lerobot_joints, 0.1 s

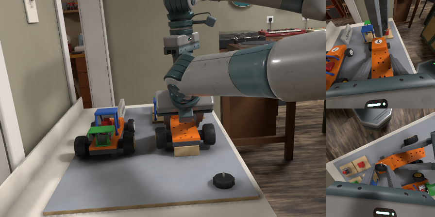R joints 110 47 -111 108 -78 81 -80, 579 -268 118, -1 0 -100, 68 73 0, 40. L joints 84 13 -97 80 -57 42 -52, 614 -189 53, -14 -75 -64, -98 18 0, 66. Torso joints 614. Camera 813 598 343, -18 -94 -29, -98 21 -7
{"right_j1.pos": 110.5, "right_j2.pos": 46.7, "right_j3.pos": -110.9, "right_j4.pos": 107.6, "right_j5.pos": -78.0, "right_j6.pos": 80.6, "right_j7.pos": -80.0, "right_grip.pos": 31, "left_j1.pos": 84.0, "left_j2.pos": 12.8, "left_j3.pos": -97.4, "left_j4.pos": 80.5, "left_j5.pos": -57.1, "left_j6.pos": 41.6, "left_j7.pos": -51.8, "left_grip.pos": 51, "t1.pos": 613.9}

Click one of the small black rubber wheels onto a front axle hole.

{"right_j1.pos": 107.6, "right_j2.pos": 42.1, "right_j3.pos": -109.3, "right_j4.pos": 96.2, "right_j5.pos": -78.3, "right_j6.pos": 81.4, "right_j7.pos": -105.7, "right_grip.pos": 0, "left_j1.pos": 84.1, "left_j2.pos": 12.7, "left_j3.pos": -97.5, "left_j4.pos": 80.4, "left_j5.pos": -57.1, "left_j6.pos": 41.6, "left_j7.pos": -51.5, "left_grip.pos": 44, "t1.pos": 614.0}
